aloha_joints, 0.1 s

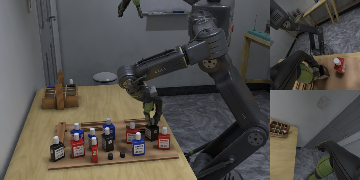R joints 116 10 -80 100 -100 100 -92, 424 52 386, 0 0 -100, 100 0 0, 96, tips 15 -12 123, 21 106 124, 4 106 125, -13 107 122, -28 104 102. L joints 88 110 -109 89 115 -98 -142, 136 560 83, 0 0 -100, 46 89 0, 8, tips 15 -35 124, 24 -57 126, 6 -58 125, -10 -40 64, -21 -39 58. Torso joints 428. Base. Camera -165 1526 611, 33 -87 -37, -93 -36 0
[1.529, 1.918, -1.896, 1.546, 2.006, -1.711, -2.475, 0.08, 0.015, -0.035, 0.124, 0.024, -0.057, 0.126, 0.006, -0.058, 0.125, -0.010, -0.040, 0.064, -0.021, -0.039, 0.058, 2.021, 0.173, -1.394, 1.742, -1.739, 1.741, -1.603, 1.00, 0.015, -0.012, 0.123, 0.021, 0.106, 0.124, 0.004, 0.106, 0.125, -0.013, 0.107, 0.122, -0.028, 0.104, 0.102, 0.428, 0.000, 0.000, 0.000]

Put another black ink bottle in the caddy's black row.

[1.529, 1.931, -1.850, 1.563, 2.010, -1.744, -2.435, 0.00, 0.016, -0.047, 0.120, 0.023, -0.049, 0.124, 0.005, -0.050, 0.123, -0.010, -0.040, 0.061, -0.020, -0.039, 0.056, 2.020, 0.175, -1.394, 1.744, -1.739, 1.741, -1.603, 1.00, 0.015, -0.012, 0.123, 0.021, 0.106, 0.124, 0.004, 0.106, 0.125, -0.013, 0.107, 0.122, -0.028, 0.104, 0.102, 0.428, 0.000, 0.000, 0.000]
